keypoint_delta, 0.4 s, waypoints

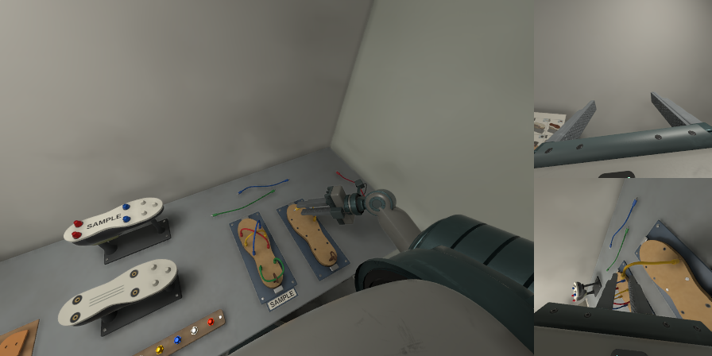R 132 634 410, -74 60 30, 50 80 -34, 25. L -626 247 29, -37 7 93, 88 -28 37, 128. Base. Head -27 49. Camera 1602, 0 75 66, 100 0 0

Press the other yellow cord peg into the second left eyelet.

R494506508501501501501501501 L500500501 B500500500
